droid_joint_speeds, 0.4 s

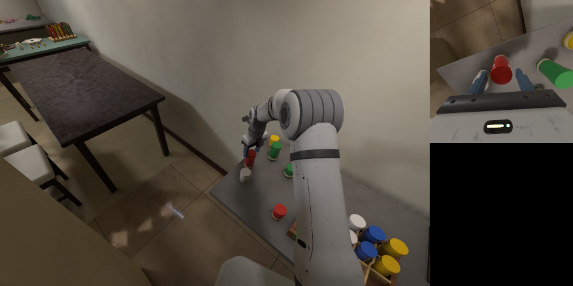R joints -26 47 85 0 48 -30, 615 276 111, 0 1 -100, 84 -55 0, 64. Torso joints 539. Base. Camera -3 184 773, 64 30 -71, 42 -91 0

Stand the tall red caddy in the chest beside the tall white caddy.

[0.00, 0.12, 0.01, 0.00, -0.12, 0.00, 0.49, 0.000, 0.000, 0.000, 0.000]
